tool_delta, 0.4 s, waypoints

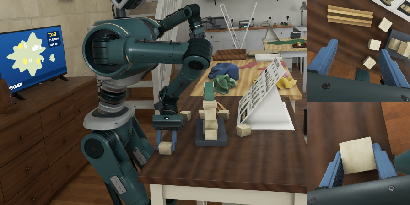R 7 500 1216, -15 81 -57, -97 0 25, 43. L 229 232 1708, 24 96 -11, -5 -10 -99, 66. Base. Camera 522, -2 26 97, 100 7 0

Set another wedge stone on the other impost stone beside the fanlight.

R546474391501452497491
